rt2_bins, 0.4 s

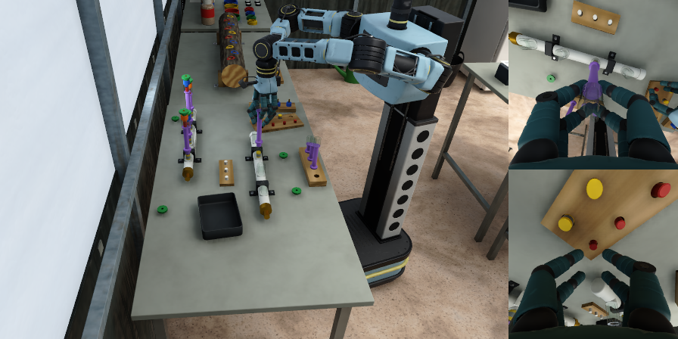R 474 -180 51, 17 17 -97, -71 71 0, 25, tips 19 -21 131, 19 20 131, -19 20 131, -19 -20 131. L 546 41 222, 1 6 -100, 0 -100 -6, 9, tips 19 12 130, 19 -13 130, -19 -5 127, -19 5 127. Base. Camera 1002 1162 904, -28 -74 -61, -94 34 2

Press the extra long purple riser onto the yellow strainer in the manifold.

0 128 128 128 128 128 128 198 128 128 128 128 128 128 128 128 128 128 128 128 128 130 121 123 129 128 255 128 128 128 128 128 128 128 128 128 128 128 128 128 128 128
